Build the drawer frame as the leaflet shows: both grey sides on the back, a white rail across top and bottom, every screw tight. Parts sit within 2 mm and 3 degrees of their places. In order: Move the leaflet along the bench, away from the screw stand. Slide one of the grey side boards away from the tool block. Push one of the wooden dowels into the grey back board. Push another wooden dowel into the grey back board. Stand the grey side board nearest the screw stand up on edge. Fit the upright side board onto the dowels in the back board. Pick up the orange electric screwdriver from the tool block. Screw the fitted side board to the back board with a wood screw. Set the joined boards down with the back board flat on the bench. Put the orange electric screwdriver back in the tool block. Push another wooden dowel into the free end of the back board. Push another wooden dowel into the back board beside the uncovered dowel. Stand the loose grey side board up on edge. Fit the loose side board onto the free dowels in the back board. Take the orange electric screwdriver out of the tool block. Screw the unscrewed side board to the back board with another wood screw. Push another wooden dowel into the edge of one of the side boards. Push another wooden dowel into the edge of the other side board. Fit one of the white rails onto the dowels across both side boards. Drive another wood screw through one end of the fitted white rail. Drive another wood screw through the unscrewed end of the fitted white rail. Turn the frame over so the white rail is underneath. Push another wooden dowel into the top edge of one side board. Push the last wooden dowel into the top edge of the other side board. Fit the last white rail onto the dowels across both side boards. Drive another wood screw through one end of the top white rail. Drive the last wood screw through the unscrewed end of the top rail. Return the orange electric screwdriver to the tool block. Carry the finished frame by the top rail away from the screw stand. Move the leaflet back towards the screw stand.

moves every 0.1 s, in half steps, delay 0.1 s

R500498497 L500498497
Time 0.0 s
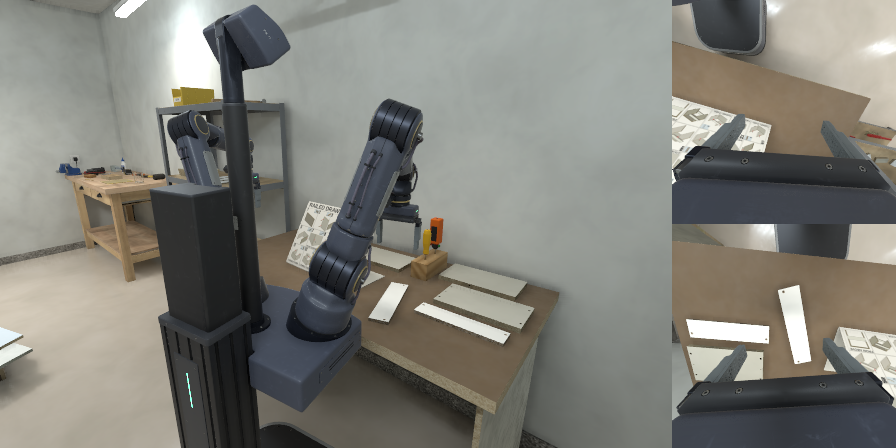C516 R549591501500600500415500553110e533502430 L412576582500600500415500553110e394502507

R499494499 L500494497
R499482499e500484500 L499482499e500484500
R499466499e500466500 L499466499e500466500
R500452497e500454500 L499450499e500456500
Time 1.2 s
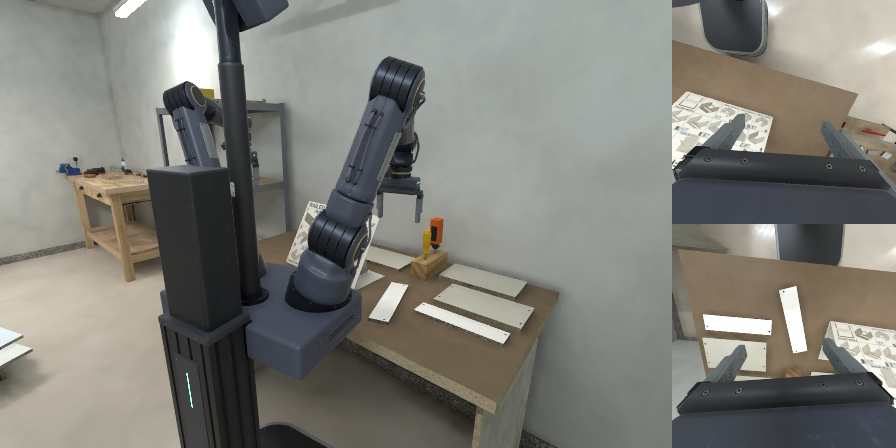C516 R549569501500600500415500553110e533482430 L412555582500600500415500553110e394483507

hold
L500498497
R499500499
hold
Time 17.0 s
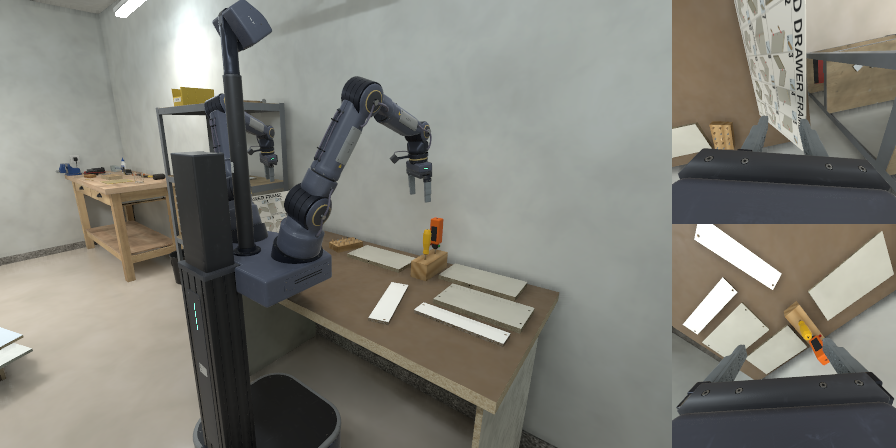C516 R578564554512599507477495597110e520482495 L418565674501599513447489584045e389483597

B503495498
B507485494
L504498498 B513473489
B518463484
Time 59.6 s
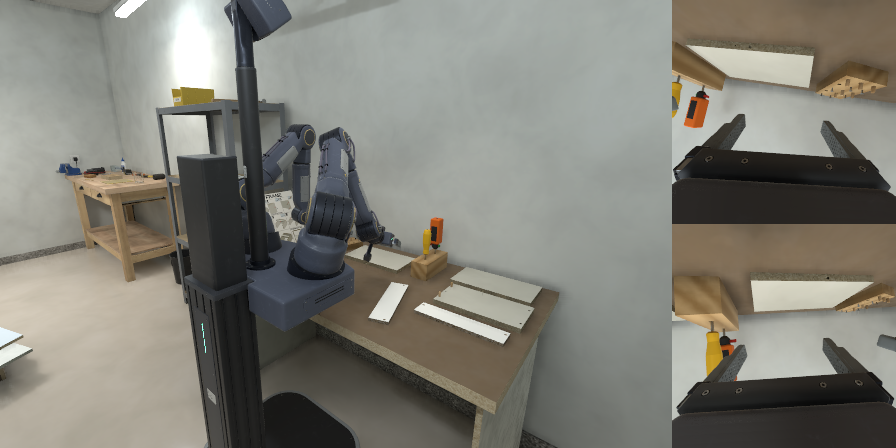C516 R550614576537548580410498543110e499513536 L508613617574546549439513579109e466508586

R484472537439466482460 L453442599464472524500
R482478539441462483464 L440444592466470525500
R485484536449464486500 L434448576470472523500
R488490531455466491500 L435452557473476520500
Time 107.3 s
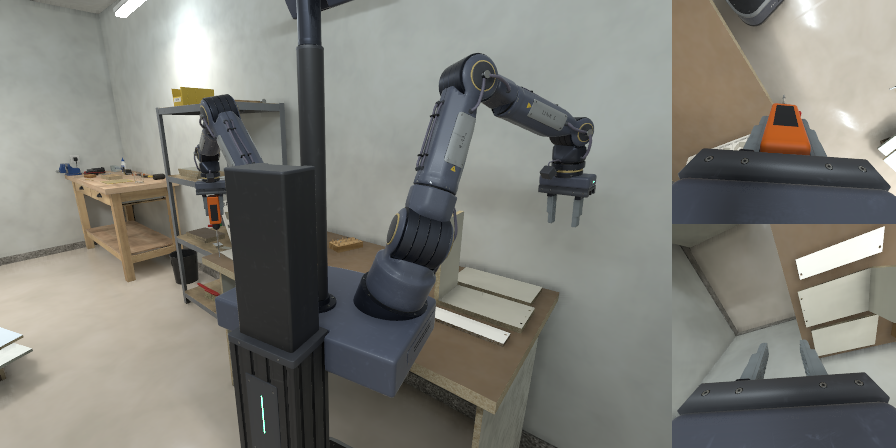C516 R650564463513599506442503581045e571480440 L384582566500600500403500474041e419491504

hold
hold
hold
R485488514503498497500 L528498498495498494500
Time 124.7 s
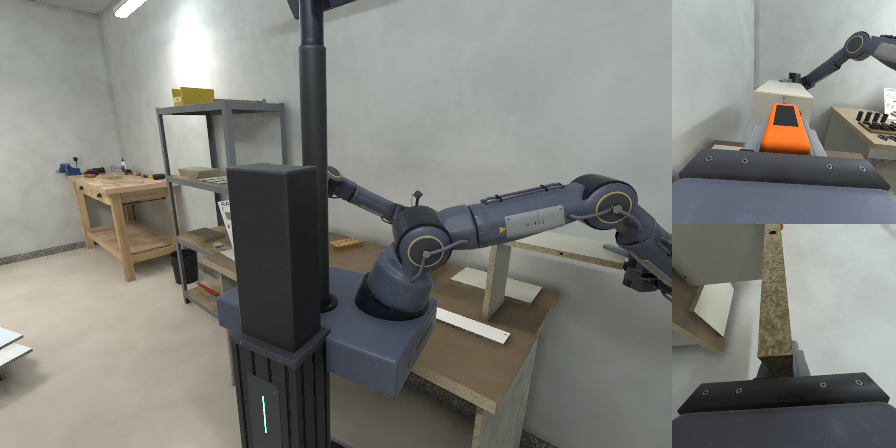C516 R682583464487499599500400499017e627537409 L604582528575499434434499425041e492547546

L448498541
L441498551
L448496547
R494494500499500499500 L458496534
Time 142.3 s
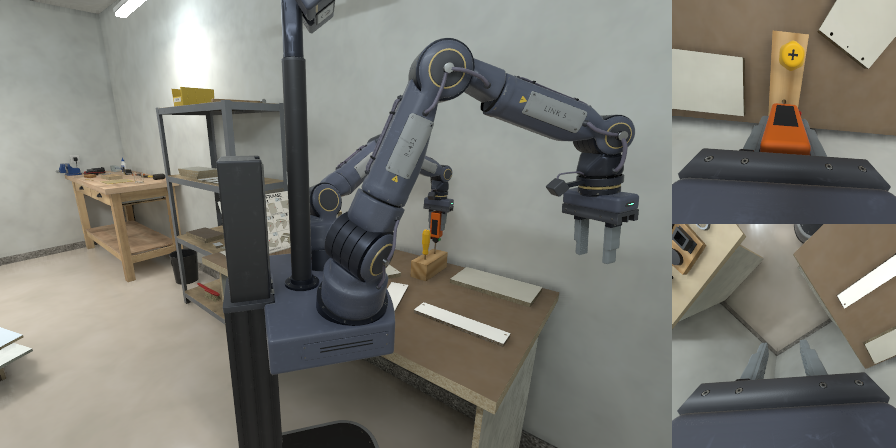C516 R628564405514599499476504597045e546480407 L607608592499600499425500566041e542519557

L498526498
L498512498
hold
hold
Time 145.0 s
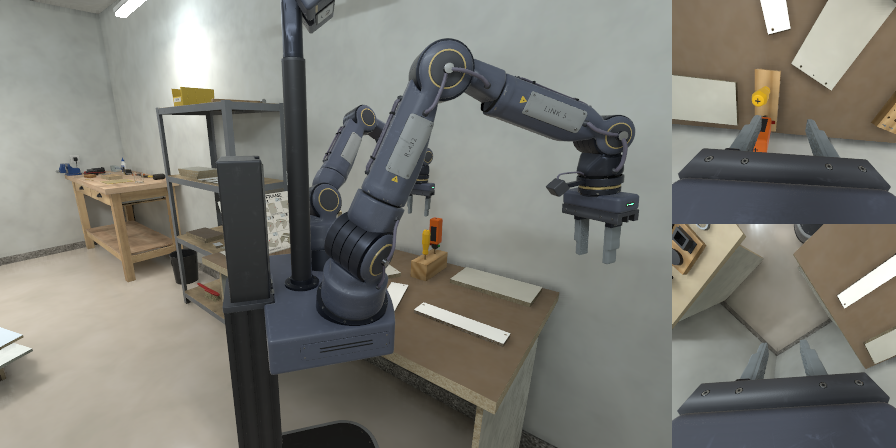C516 R628564405514599499476504597045e546480407 L585588586499600499425500566063e522497554

hold
L500498500
hold
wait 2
B496502501
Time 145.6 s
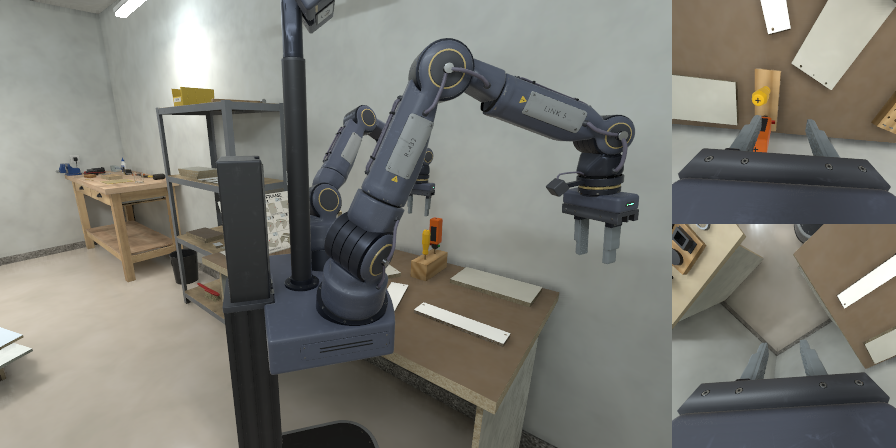C516 R628564405514599499476504597045e546480407 L585588586499600499425500566063e522497554

B485506505
B471511510
B463513513
B465513512
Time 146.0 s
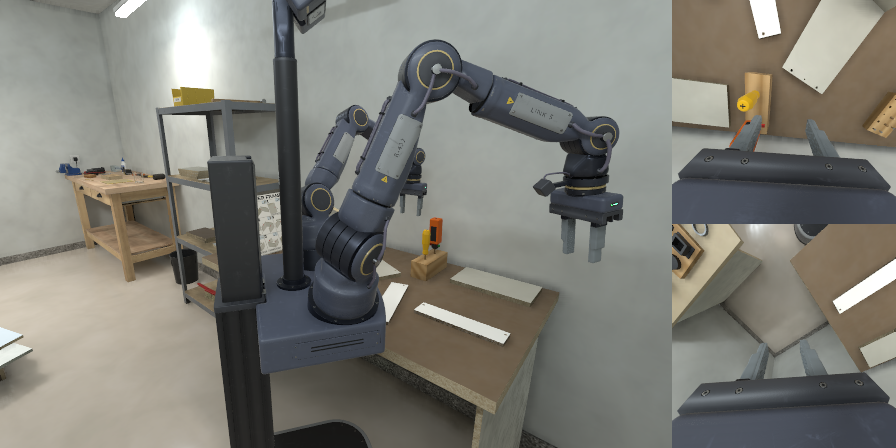C516 R621565408513599500474504597045e540480408 L574588589499600499424500564063e514497555

B477509508
B491506504
B499511505
B499523509
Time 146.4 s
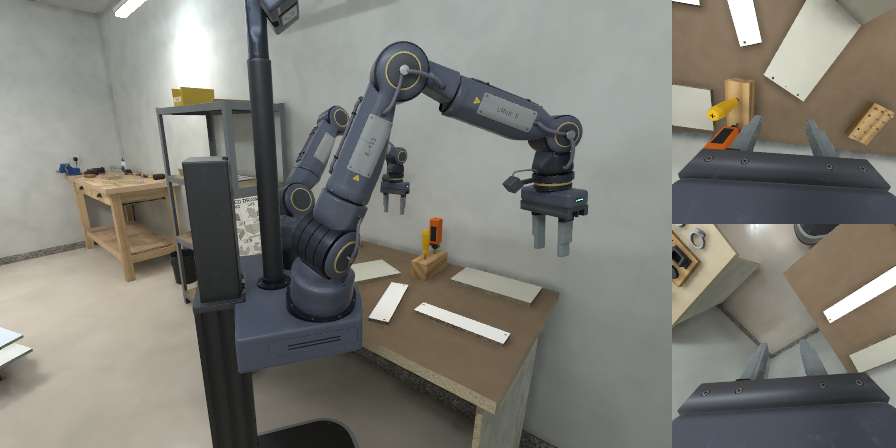C516 R612564413514599500472504596045e531480412 L562588593500600499422501563063e501498557

B496537514
B493549518
B492557521
B492563523
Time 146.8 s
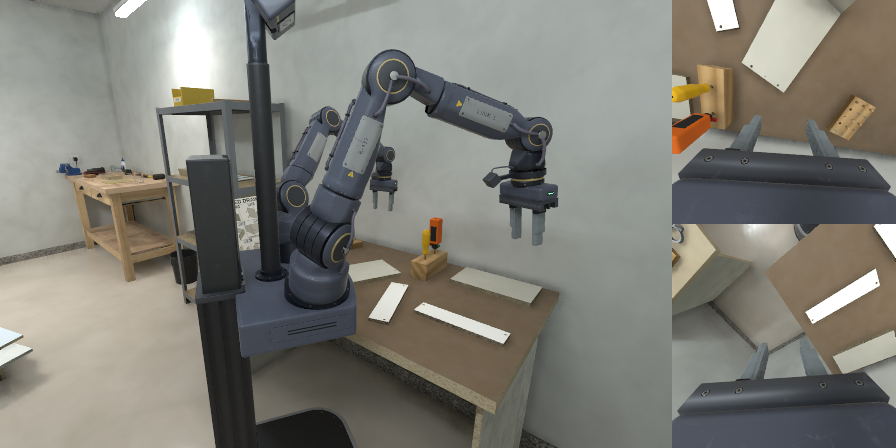C516 R608564434514599501468504595045e527480426 L549588612499600499419500559063e491497571

B492564524
B492561523
B493556522
B494549519
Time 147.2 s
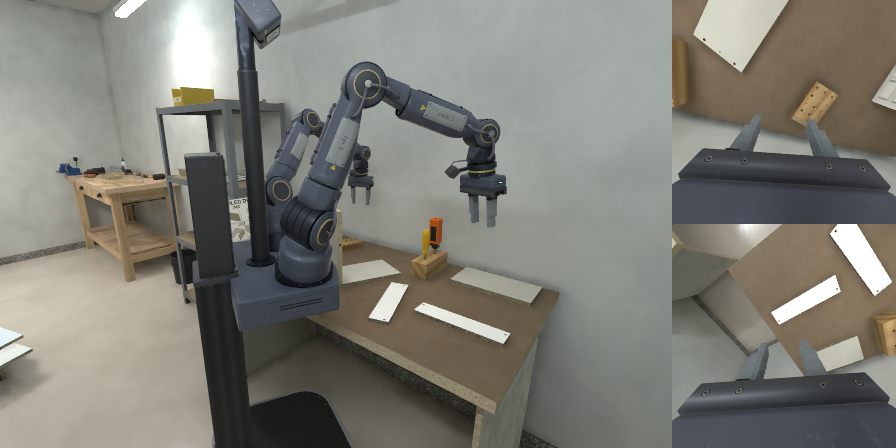C516 R597564469514599501461504592045e517480455 L527589642500600499416500554063e472497596

B495540516
B496528511
B498514505
hold
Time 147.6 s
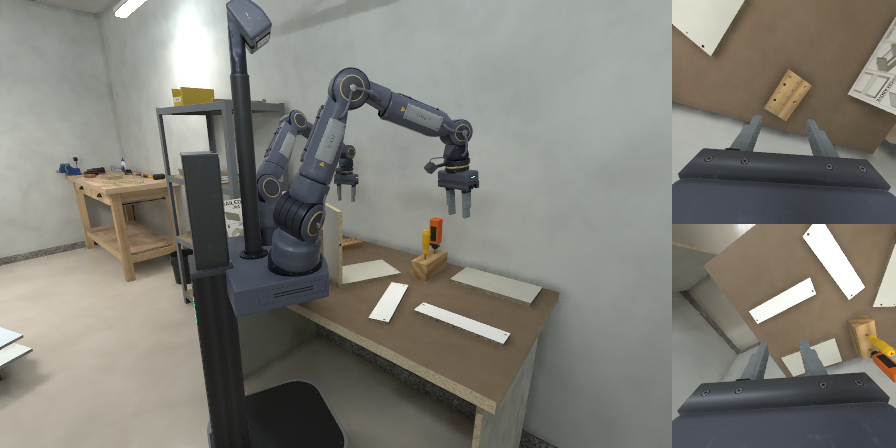C516 R590564488514599502458504590045e510480473 L513589658500600498413501550063e458497612

hold
hold
hold
hold
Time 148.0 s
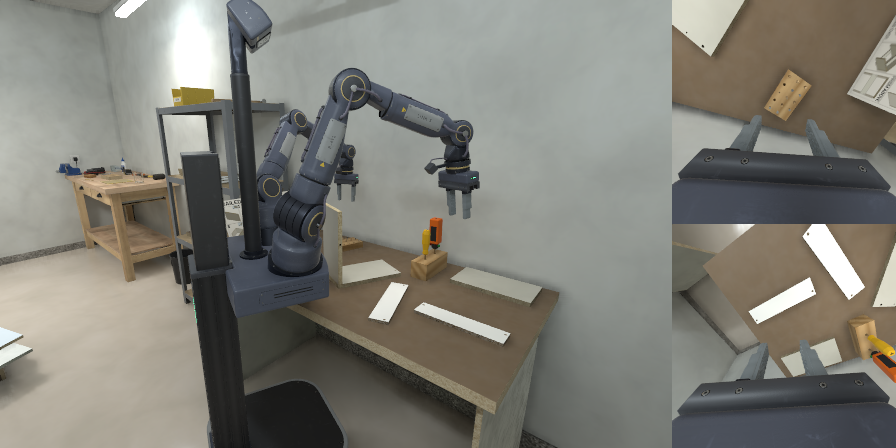C516 R591565487513599502458504591045e510480474 L513588657500600499414500550063e457497613

hold
hold
L494522492500500500460
L489550487500500500460
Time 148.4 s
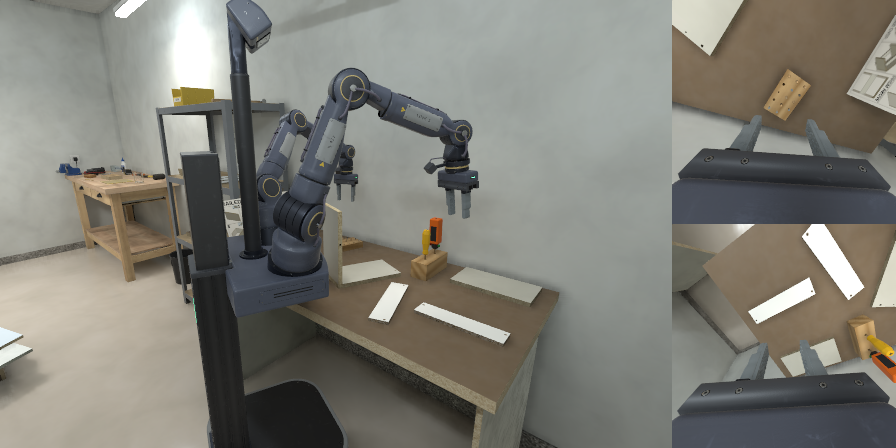C516 R591564488513599502458504591045e510480474 L513589657500600499413500550063e457497613

L482580481500500500460
L478600479
L475614474502500499462
L475616474
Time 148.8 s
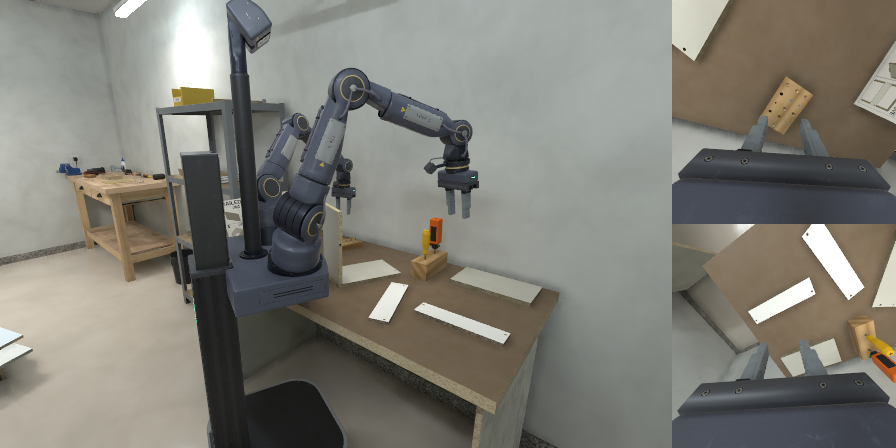C516 R591564488513599502458504591045e510480474 L509607654499600499413500550038e459500616

L475610474
L479602477
L484578482
L487550487
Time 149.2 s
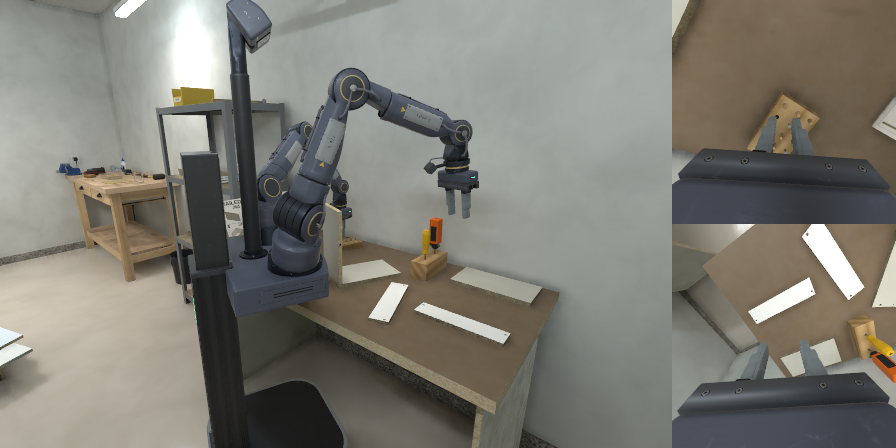C516 R591564488513599502458504591045e510480474 L505630649500600499413500550021e465509620

L494524492
hold
hold
hold
hold
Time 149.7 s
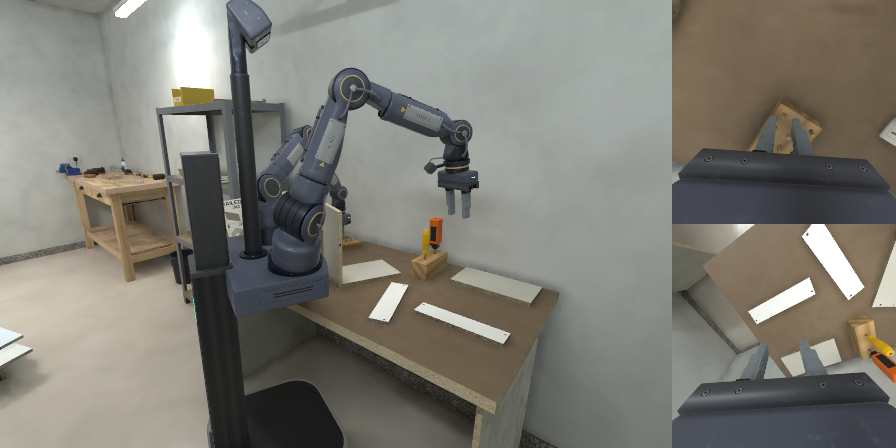C516 R591564488513599502458504591045e510480474 L504635648500600500413500550021e467512622

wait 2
L498514500
L498532500
L499538498
L500528498
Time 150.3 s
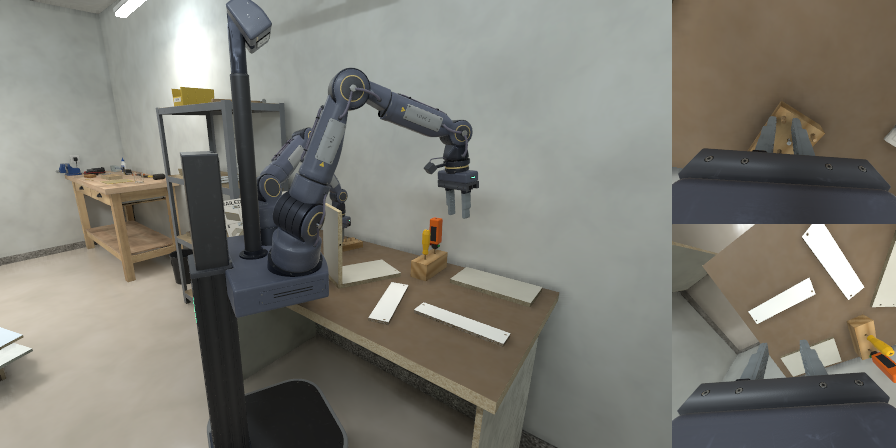C516 R591564488513599502458504591045e510480474 L504639648500600499413500550021e468514623

L500516500502500499500
L498504500
hold
L500498498500500500478
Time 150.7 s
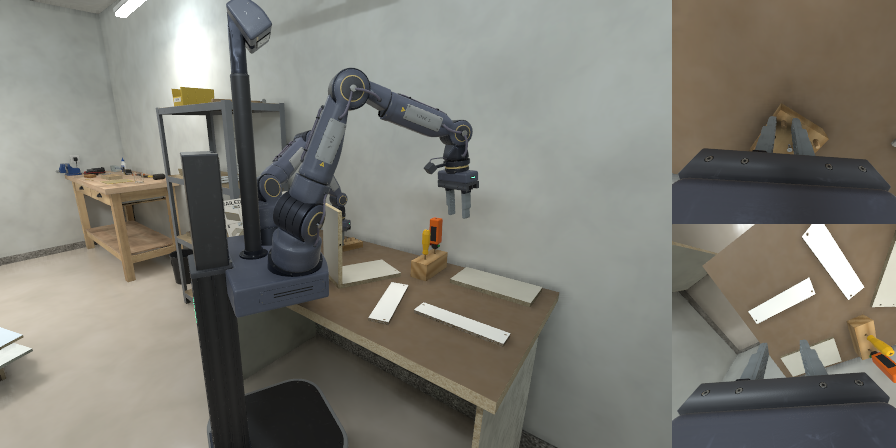C516 R591564488513599502458504591045e510480474 L504643648500600500413500550021e470517624

hold
hold
hold
hold
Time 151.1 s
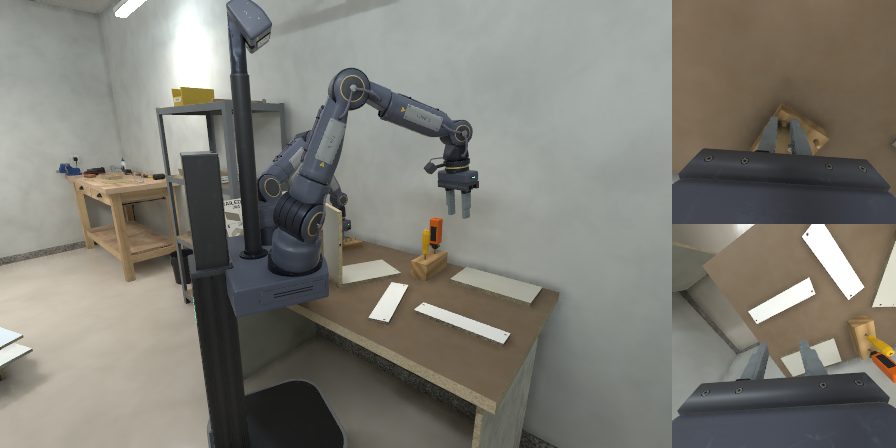C516 R591564488513599502458504591045e510480474 L504643648500600500413500550010e470517624

hold
hold
hold
L498472500
L501448496
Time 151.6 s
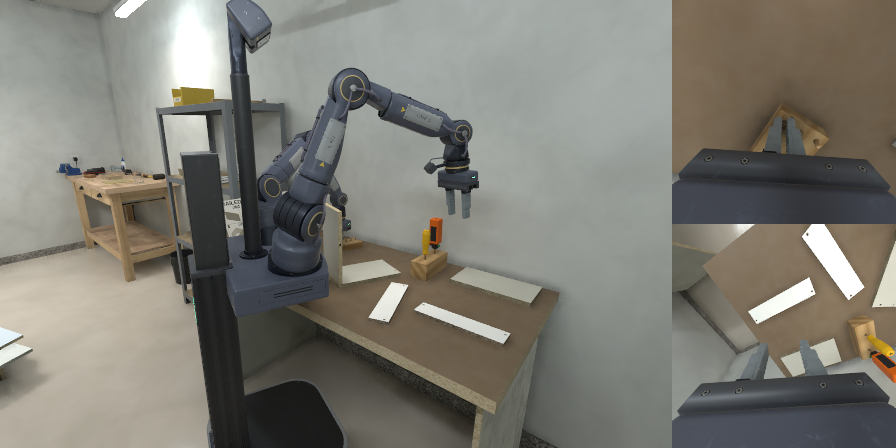C516 R591564488513599502458504591045e510480474 L504642647500600500413500550006e470517624

L515436479500504500500
L533446456500508500500
L558466429500512500500e526478467
L574488413500514500500
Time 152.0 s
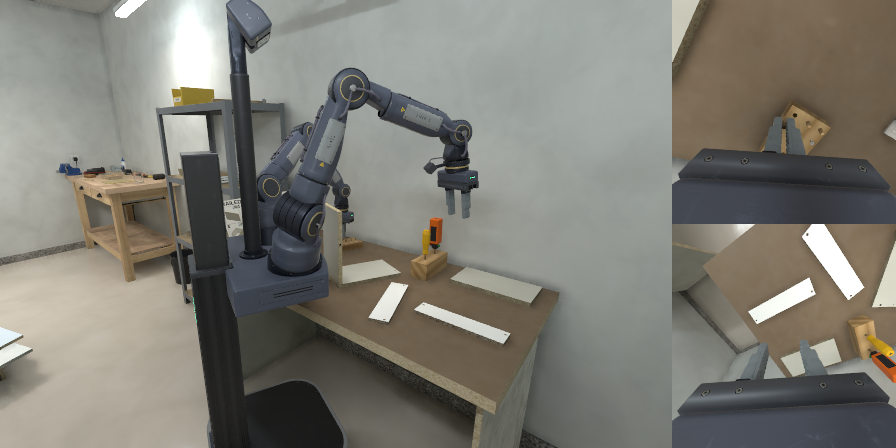C516 R590564487513599502458504591045e510480474 L509630642501600501415500553006e468509619

L580500404500514502500
L582502402500516500500
L582504402500516500500
L582504404500516500500
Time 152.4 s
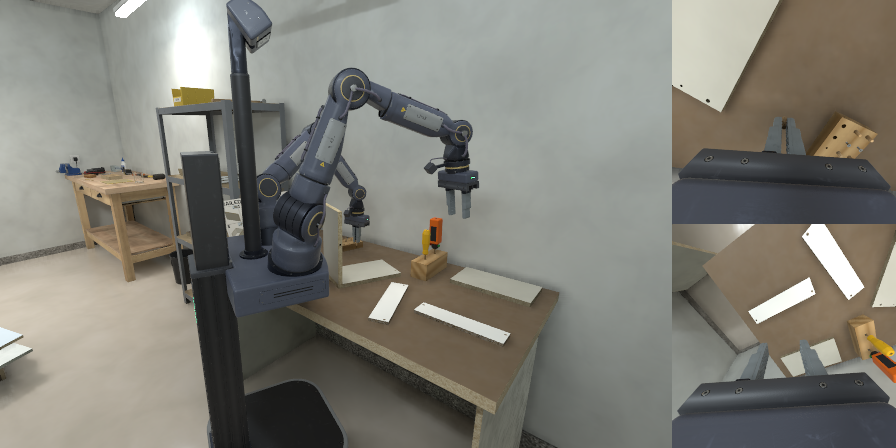C516 R591564487513599502458504591045e510480474 L527631622500600501422500563006e480509610

L582506402498516500500
L580508406499516498500
L582510404500514498500
L580514406500514500500
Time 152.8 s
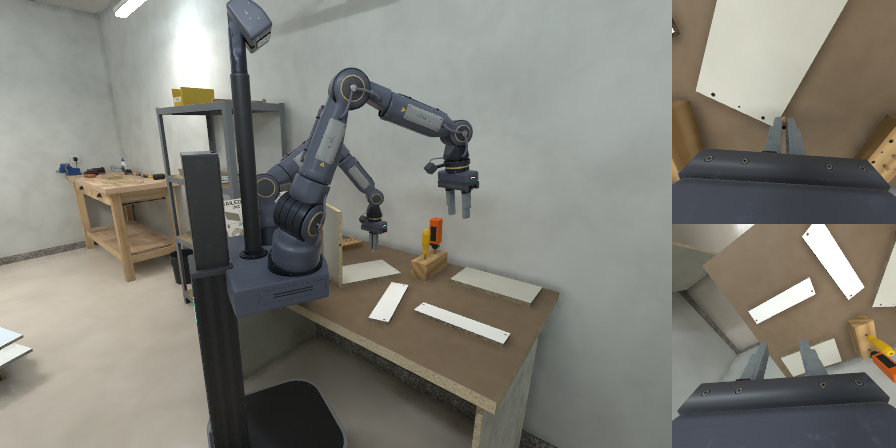C516 R591564487513599502458504591045e510480474 L544632602500600500430500571006e492513600

L577518409500516500500e552546455
L569522417500514498500
L551520438500510498500
L535516457498508500500
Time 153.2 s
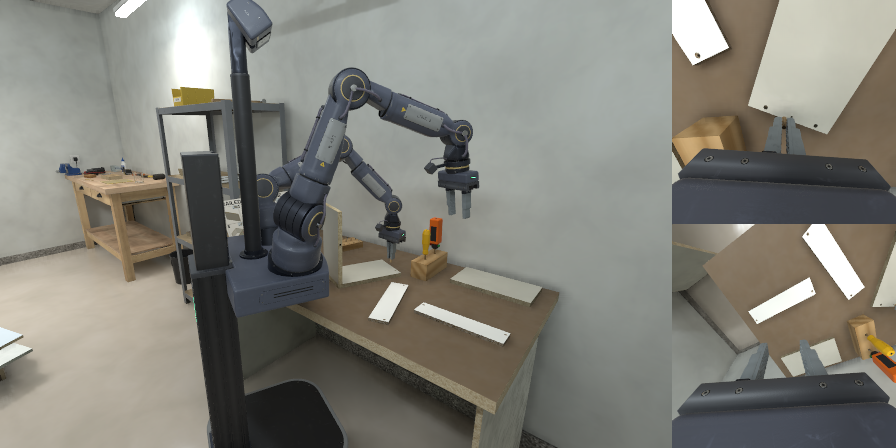C516 R591564487513599502458504591045e510480474 L560637584500600500437500578006e504521589

L517508479
hold
L498498500500500498500
hold
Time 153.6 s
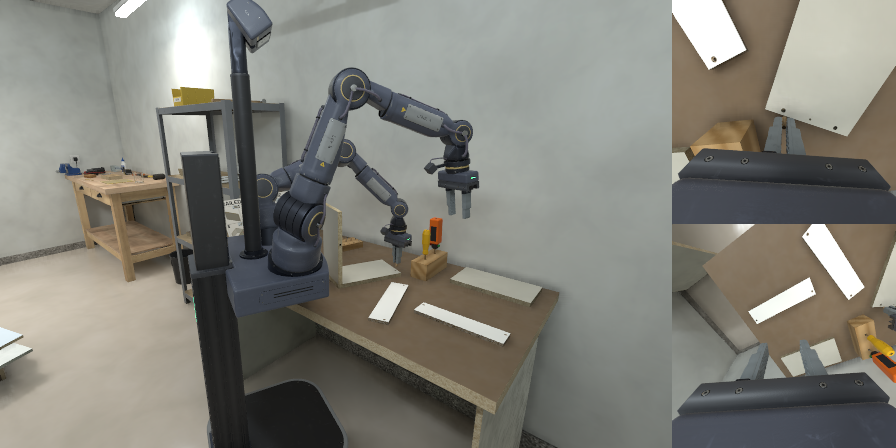C516 R591564487513599502458504591045e510480474 L564638580500600500439500579006e507526586

hold
L498498501
hold
L497498503
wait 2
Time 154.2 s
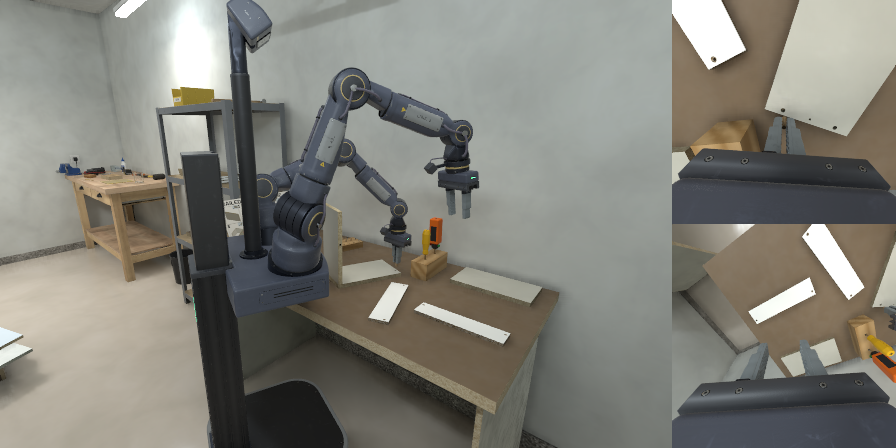C516 R591564487513599502458504591045e510480474 L564638580500600500439500579006e507525586

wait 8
L494508492
L491516488
L492520490
L495518495
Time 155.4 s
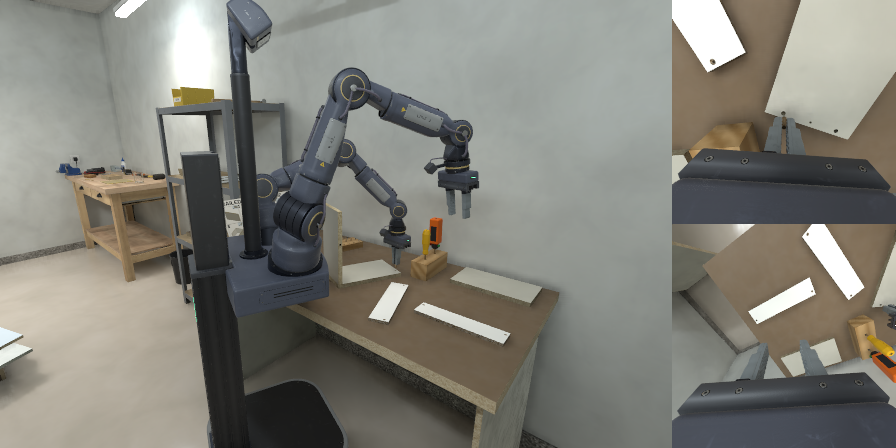C516 R591564487513599502458504591045e510480474 L563640579500600500439500579006e507526585

L496518499
L496522499
L494524499
L494526499
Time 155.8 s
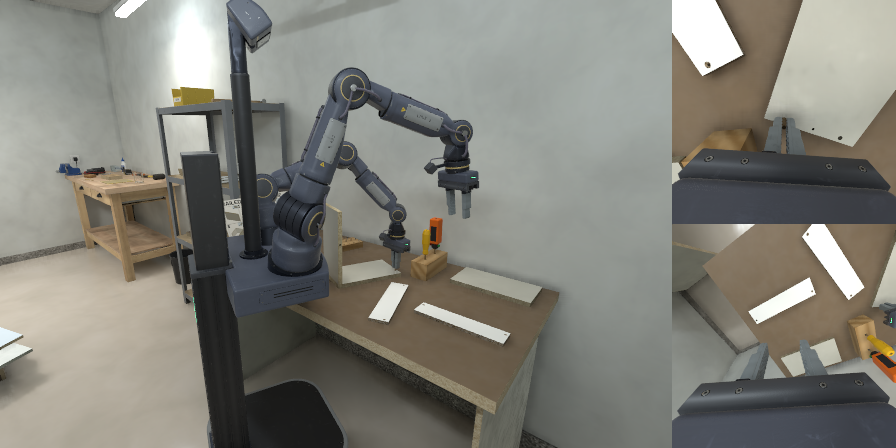C516 R591564487513599502458504591045e510480474 L563644578501600500439500579006e508528585

L494524499
hold
hold
L496508499
L496502499500500502516
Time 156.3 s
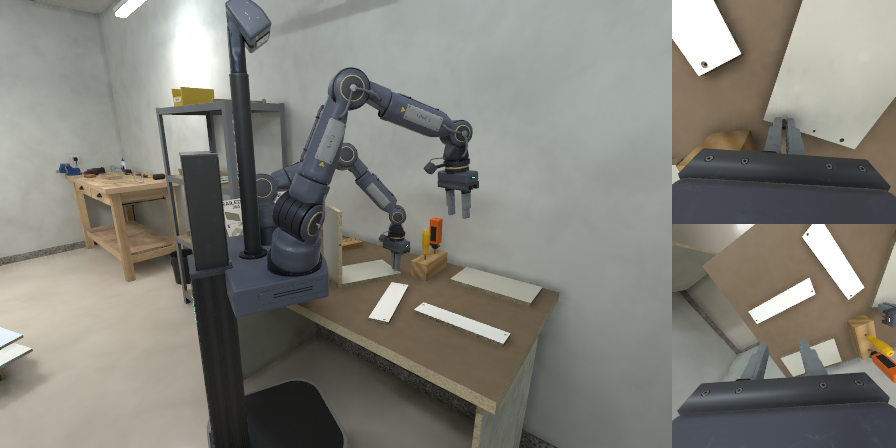C516 R590564487513599502458504591045e510480474 L563645578501600500439500579006e509529584

L496500499
hold
hold
L498498500
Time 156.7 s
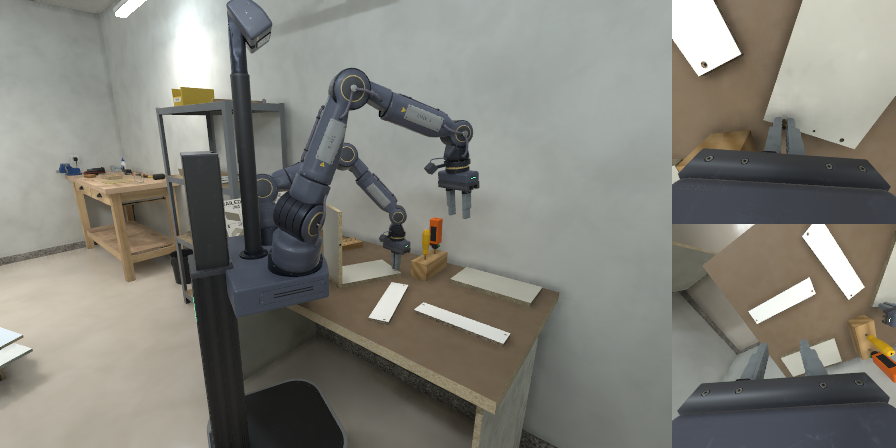C516 R591565487513599502458504591045e510480474 L563645578500600500439500579010e509529584

hold
L498492501
L498470501
L494446507
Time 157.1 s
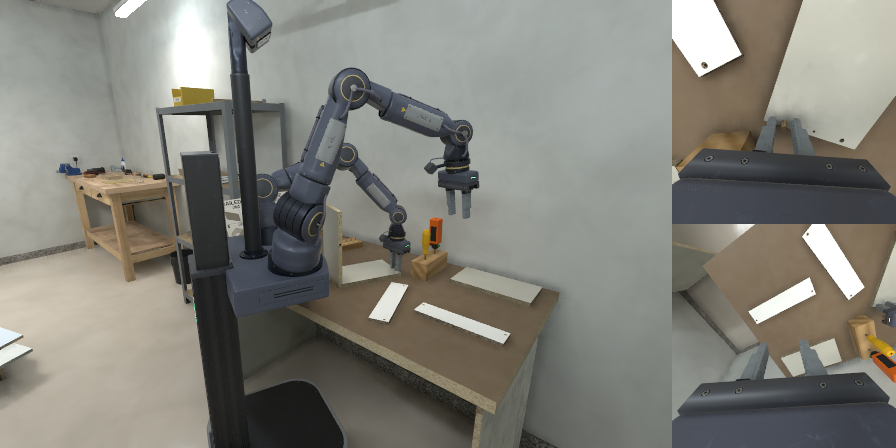C516 R591564487513599502458504591045e510480474 L563645578500600500439500579022e509529584

L475434529
L449434558
L429446586
L419462600
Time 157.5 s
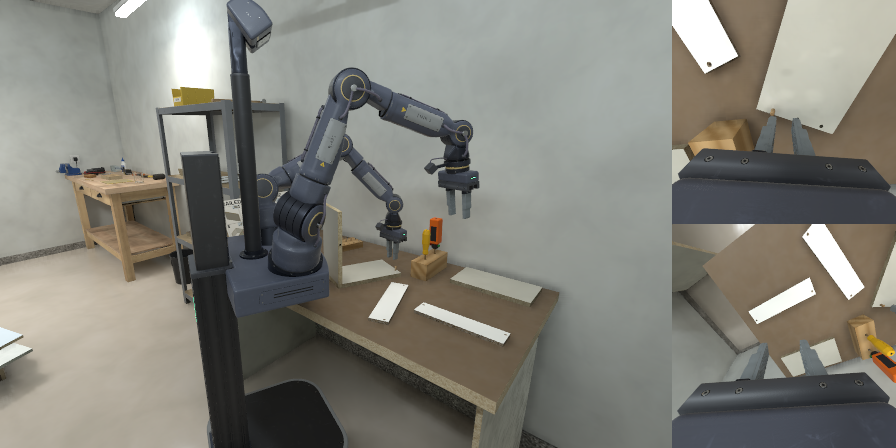C516 R591564487513599502458504591045e510480474 L558632584500600500439500579022e502518588

L417478602
L414484605
L412490605
L414496603e434490561
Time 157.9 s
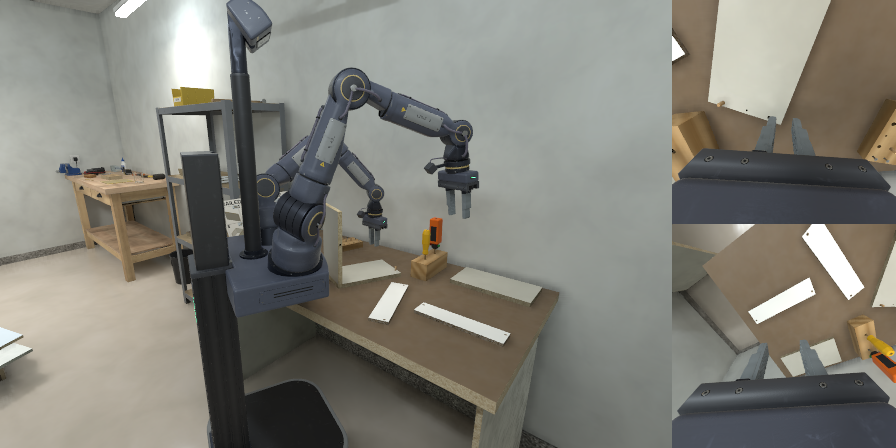C516 R591564487513599502458504591045e510480474 L540627606500600500439500579022e488509601

L414502605
L414506605
L417510602
L417516602
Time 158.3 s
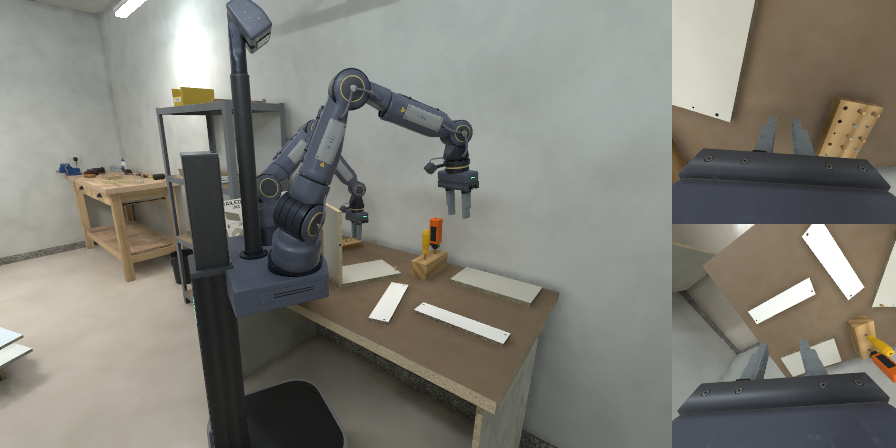C516 R591564487513599502458504591045e510480474 L522627627500600500439500580022e474507613

L420526596
L426532589
L443530569
L460524546
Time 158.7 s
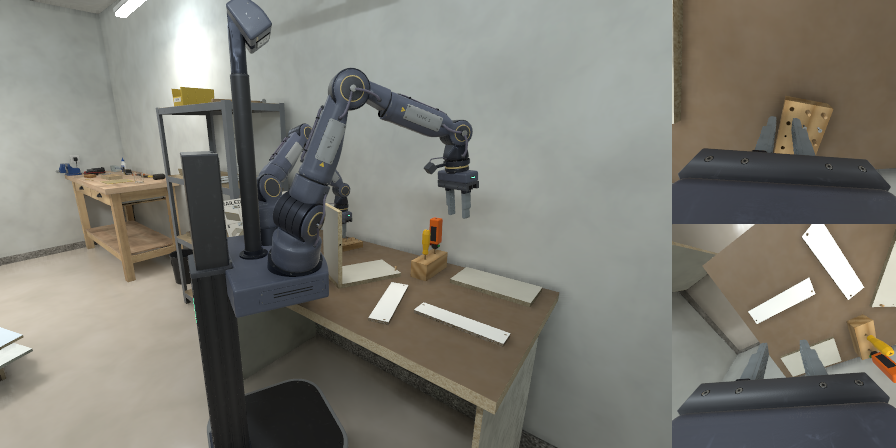C516 R591564488513599502458504591045e510480474 L505632648500600500439500579022e464512623

L483512521
L495502505
L499498498
hold
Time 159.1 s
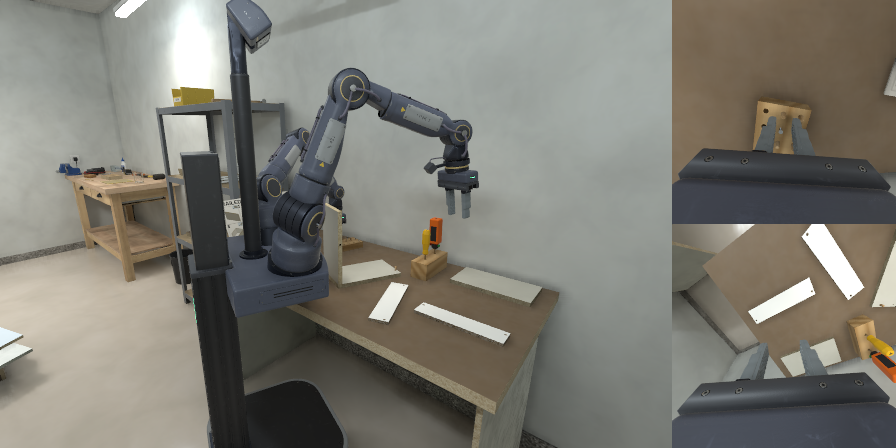C516 R591564488513599502458504591045e510480474 L500635654500600500439500579022e461515626

hold
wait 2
L501498496
hold
hold
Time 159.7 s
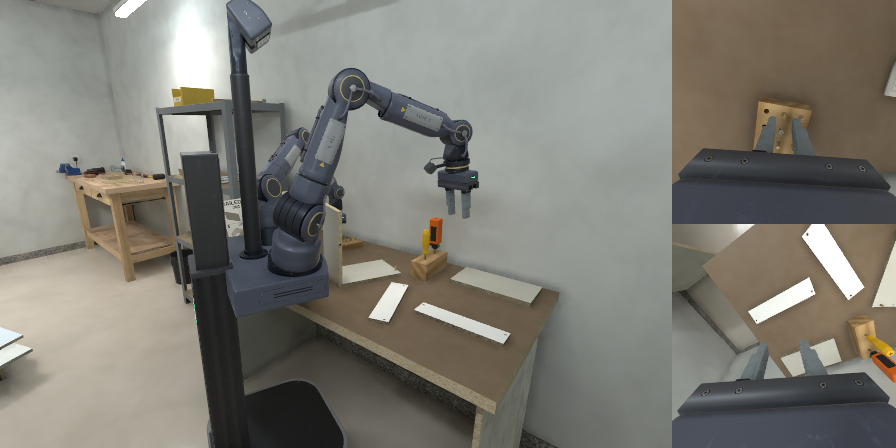C516 R591564488513599502458504591045e510480474 L500635654500600500439500579022e461515626

hold
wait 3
L498514500
L496528499
L496534499
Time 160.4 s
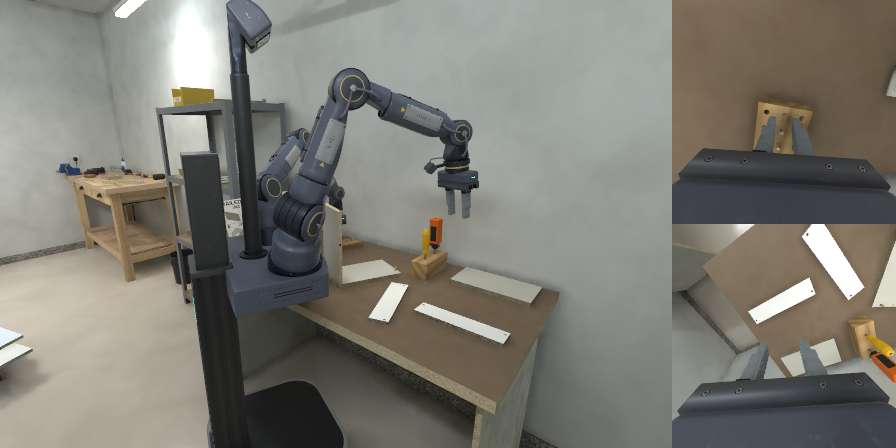C516 R591564487513599502458504591045e510480474 L500637654500600500439500579022e462515626

L498528500
L499518498
hold
hold
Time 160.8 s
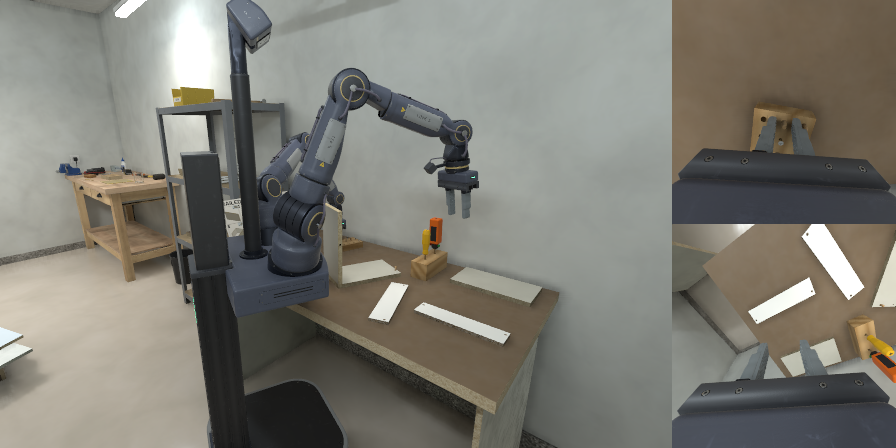C516 R591564488513599502458504591045e510480474 L500643654500600500439500579022e463519628

L498496500500500500478
hold
hold
hold
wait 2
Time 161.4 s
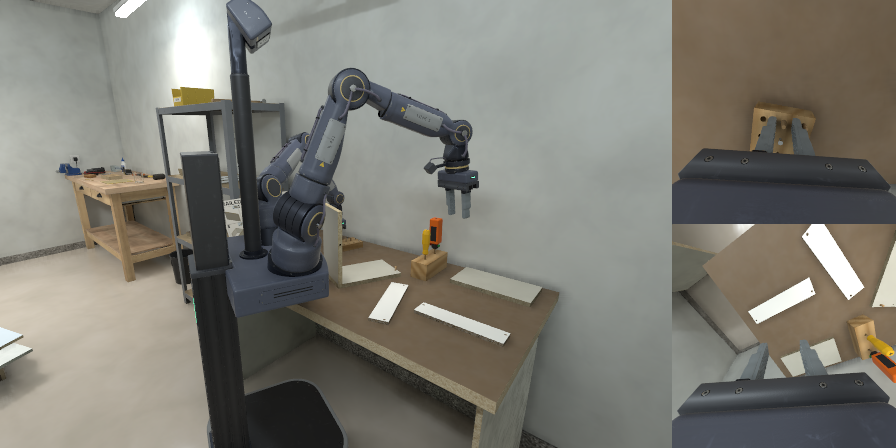C516 R591564488513599502458504591045e510480474 L500642654500600500439500579022e463519628

hold
hold
hold
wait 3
L499472498
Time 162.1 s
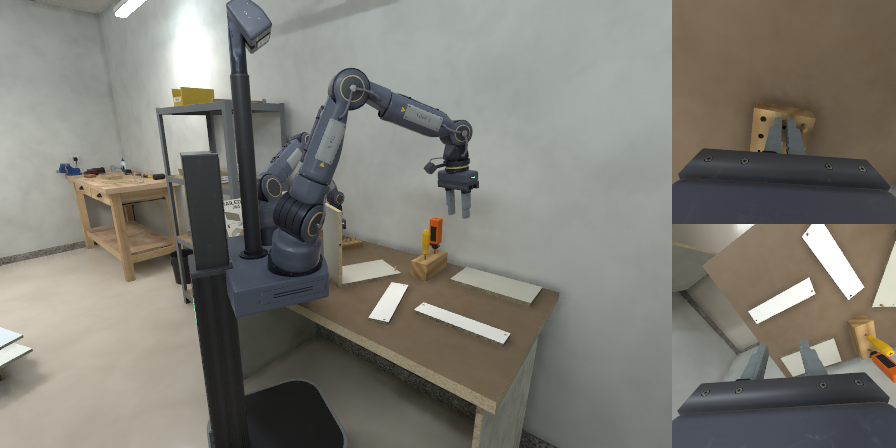C516 R591564488513599502458504591045e510480474 L500642654500600500439500579006e463519628

L501444496
L517422481
L533420463
L560432438e514460464
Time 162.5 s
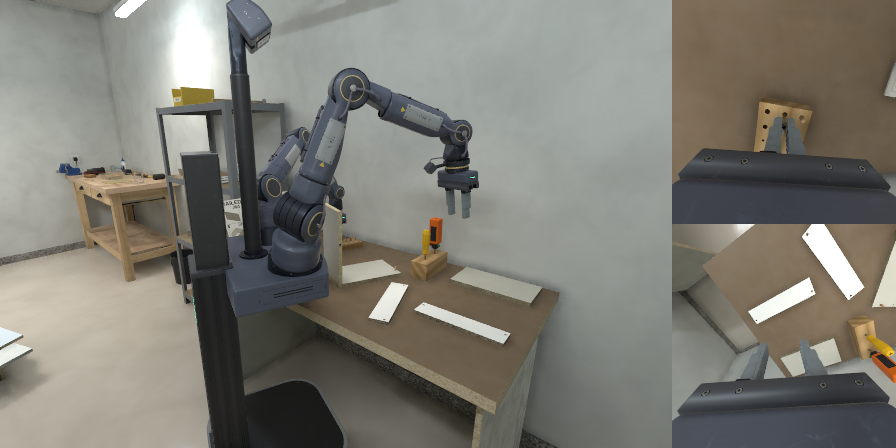C516 R590564488513599502458504591045e510480474 L501633653500600500439500579006e461513625

L578454420
L591472410
L592486406
L592500404
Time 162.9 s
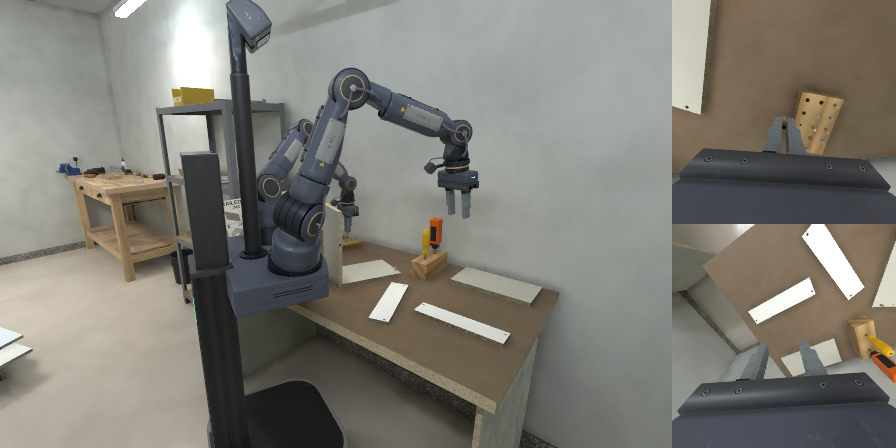C516 R591564488513599502458504591045e510480474 L517622638500600500439500579006e468506617

L592510404
L592522406
L589534410
L581548418
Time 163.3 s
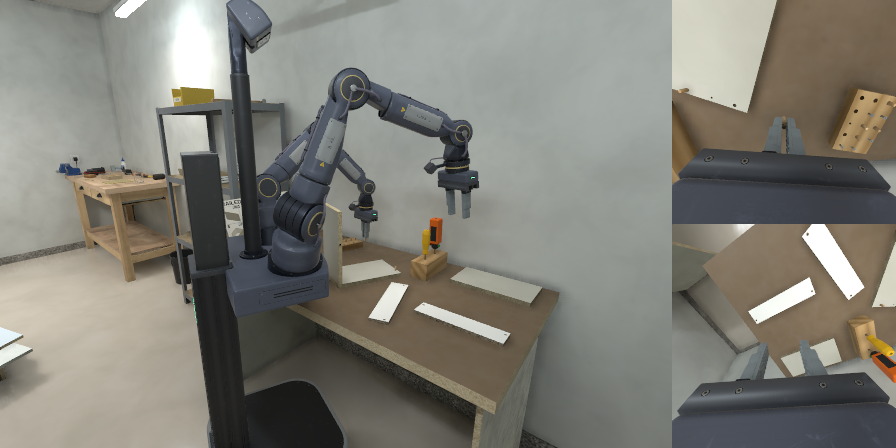C516 R591564487513599502458504591045e510480474 L537624619499600500439500579006e483510608

L570556430
L549552448
L531540466
L514520485
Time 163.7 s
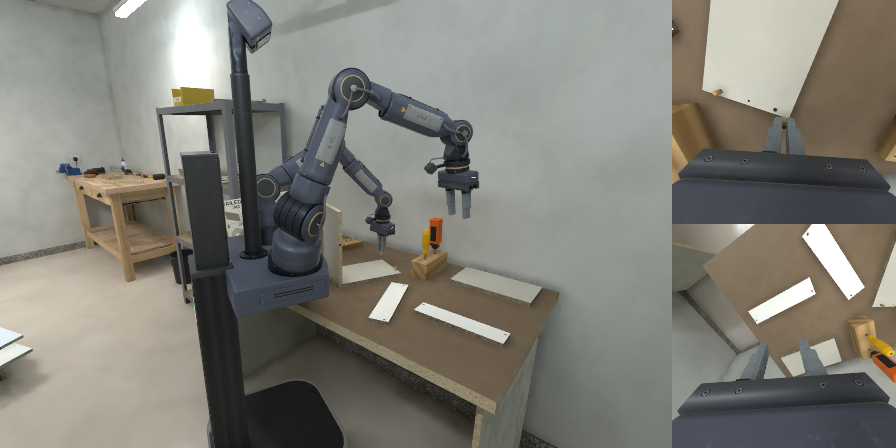C516 R591565487513599502458504591045e510480474 L552635604499600500439500579006e497520600

hold
hold
hold
hold
hold
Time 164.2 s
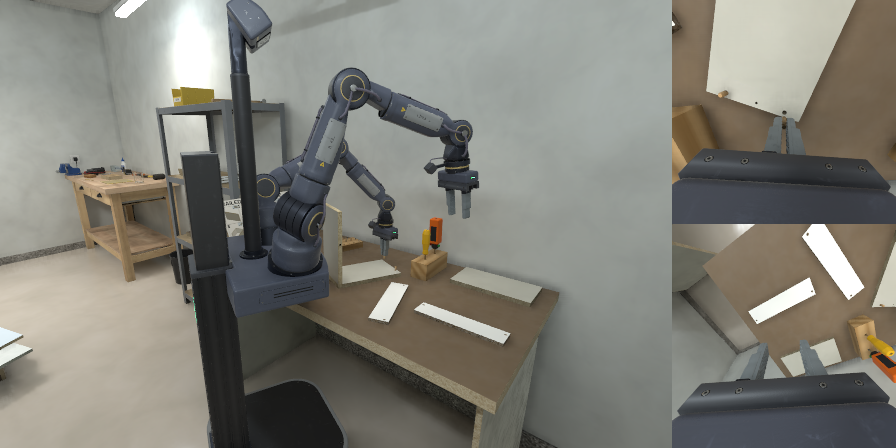C516 R591564487513599502458504591045e510480474 L554638602500600500439500579006e499523599

L498498501
hold
L498498501
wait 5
L495510497
L493518496
L495522497
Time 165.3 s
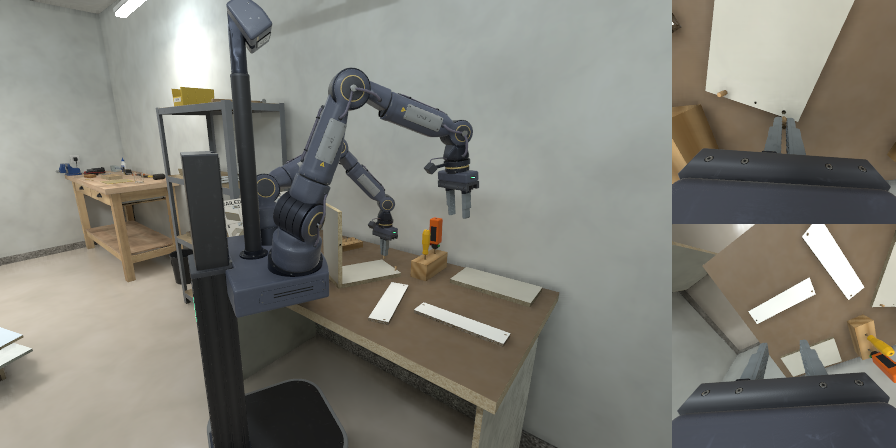C516 R591564487513599502458504591045e510480474 L554639602500600500439500579006e499523599

L499518498
L498518500
L496520499
L494524499
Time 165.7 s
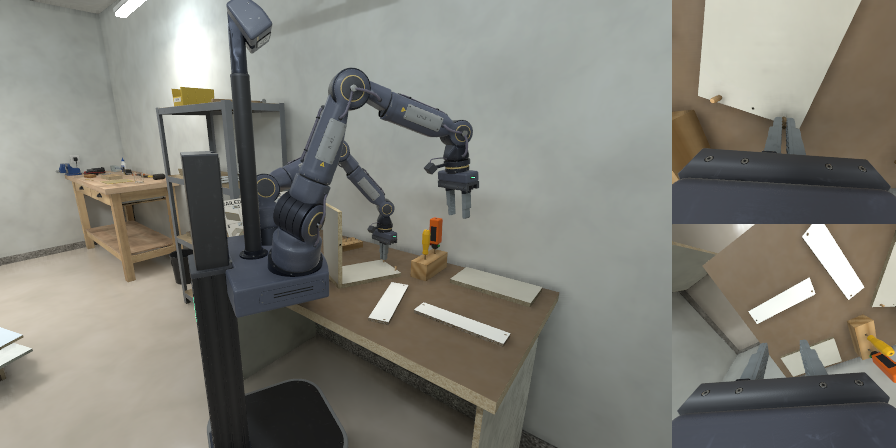C516 R591564487513599502458504591045e510480474 L553643601500600500439500579006e501526599

L494526499
L494524499
hold
hold
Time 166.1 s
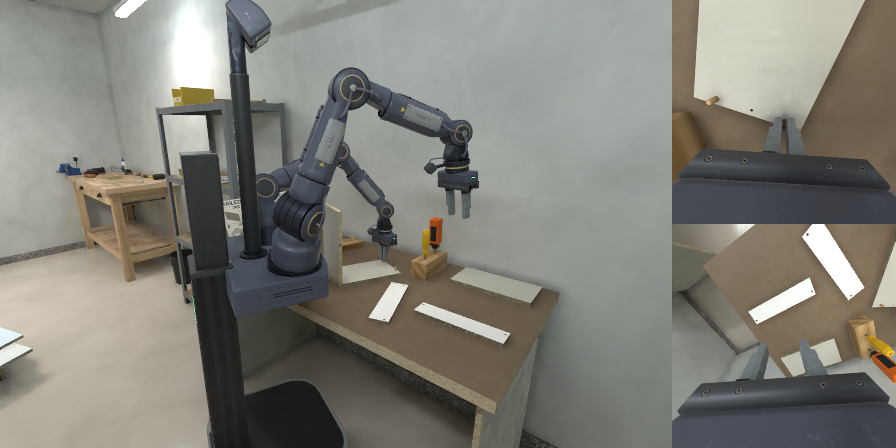C516 R590564487513599502458504591045e510480474 L553645601500600500439500579006e502527599

hold
L496508499
L496500499500500500516
L496498499
hold
